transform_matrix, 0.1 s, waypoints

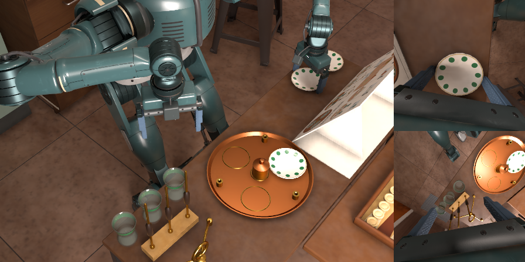R 355 -250 283, 1 0 -100, 51 86 0, 110. L 288 347 15, -2 1 -100, -99 17 2, 110. Base. Camera 937 -657 1119, -49 41 -77, 64 76 -1
right matrix: -0.862 0.506 0.006 0.355 0.506 0.862 -0.005 -0.250 -0.008 -0.001 -1.000 0.283; gripper: 0.110
left matrix: -0.172 -0.985 -0.016 0.288 -0.985 0.172 0.011 0.347 -0.008 0.017 -1.000 0.015; gripper: 0.110
base: 0.000 0.000 0.000

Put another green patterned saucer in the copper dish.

right matrix: -0.862 0.506 0.006 0.355 0.506 0.862 -0.005 -0.249 -0.008 -0.001 -1.000 0.282
left matrix: -0.179 -0.984 -0.009 0.288 -0.984 0.179 0.005 0.347 -0.004 0.010 -1.000 0.016; gripper: 0.101
base: -0.001 0.000 0.000
